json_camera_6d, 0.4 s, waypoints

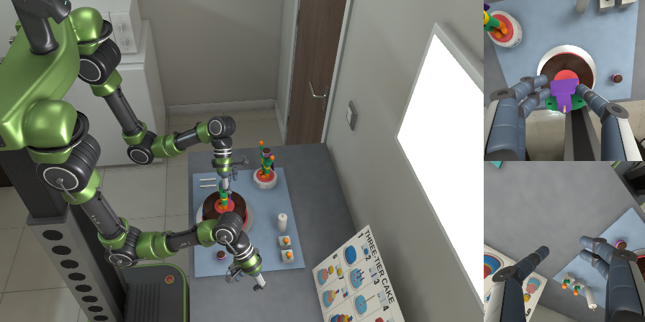R 18 373 1300, 1 69 73, -78 -45 43, 45, tips 0 -32 146, 12 31 146, -12 31 146. L -42 86 1524, 16 66 73, -14 75 -65, 40, tips 0 26 148, 12 -33 147, -12 -28 148. Base. Camera 1370, 0 -69 -72
{"right": {"position": [0.018, 0.373, 1.300], "rotation": [-0.622, 0.573, -0.533, -0.783, -0.450, 0.430], "gripper": 0.045, "thumb": [0.000, -0.032, 0.146], "index": [0.012, 0.031, 0.146], "middle": [-0.012, 0.031, 0.146]}, "left": {"position": [-0.042, 0.086, 1.524], "rotation": [0.978, -0.003, -0.208, -0.136, 0.750, -0.647], "gripper": 0.040, "thumb": [0.000, 0.026, 0.148], "index": [0.012, -0.033, 0.147], "middle": [-0.012, -0.028, 0.148]}, "base": [0.000, 0.000, 0.000]}

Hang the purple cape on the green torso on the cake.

{"right": {"position": [0.018, 0.373, 1.301], "rotation": [-0.622, 0.573, -0.533, -0.783, -0.450, 0.430], "gripper": 0.045, "thumb": [0.000, -0.032, 0.146], "index": [0.012, 0.031, 0.146], "middle": [-0.012, 0.031, 0.146]}, "left": {"position": [-0.042, 0.086, 1.524], "rotation": [0.978, -0.003, -0.209, -0.136, 0.750, -0.647], "gripper": 0.042, "thumb": [0.000, 0.028, 0.148], "index": [0.012, -0.035, 0.147], "middle": [-0.012, -0.030, 0.148]}, "base": [0.000, 0.000, 0.000]}
